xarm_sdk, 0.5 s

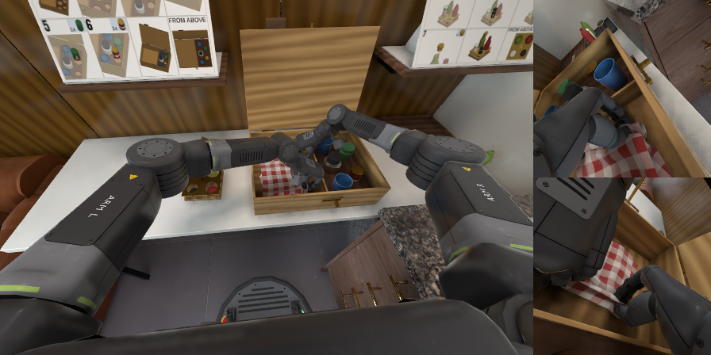R 576 -195 36, 0 0 -100, 14 99 0, 2, tips 14 36 123, 24 54 126, 6 52 125, -10 41 59, -21 40 54. L 443 -196 37, 0 0 -100, -4 100 0, 0, tips 13 -37 124, 23 -51 125, 6 -53 124, -10 -41 59, -22 -40 53. Base. Camera 86 -9 583, 60 -6 -80, -9 -100 0
right.set_servo_cartesian([576.4, -195.2, 35.7, 179.8, 0.1, 172.2])
right.set_gripper_position(17)
right.move_thumb(14.3, 36.4, 123.4)
right.move_index(24.2, 54.0, 126.2)
right.move_middle(6.0, 52.4, 124.8)
right.move_ring(-10.3, 40.9, 59.0)
right.move_little(-21.3, 40.2, 53.8)
left.set_servo_cartesian([443.4, -196.2, 36.8, -179.9, -0.1, -177.8])
left.set_gripper_position(0)
left.move_thumb(13.3, -37.4, 123.5)
left.move_index(23.3, -51.3, 125.1)
left.move_middle(5.9, -53.4, 124.3)
left.move_ring(-9.9, -41.5, 58.7)
left.move_little(-21.6, -40.3, 52.6)
base.move(0.0, 0.0, 0.0)

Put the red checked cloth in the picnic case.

right.set_servo_cartesian([576.6, -194.6, 36.1, 179.9, 0.0, 172.3])
right.set_gripper_position(196)
right.move_thumb(15.1, 28.5, 124.3)
right.move_index(23.6, 65.9, 125.3)
right.move_middle(6.1, 65.7, 125.2)
right.move_ring(-10.3, 40.0, 65.1)
right.move_little(-21.4, 39.1, 59.4)
left.set_servo_cartesian([443.5, -196.0, 36.9, -179.8, 0.0, -177.7])
left.set_gripper_position(202)
left.move_thumb(14.9, -28.2, 124.1)
left.move_index(24.1, -65.8, 125.4)
left.move_middle(6.2, -65.6, 125.3)
left.move_ring(-9.8, -40.8, 65.4)
left.move_little(-20.7, -39.2, 59.2)
base.move(0.0, -0.1, 0.0)
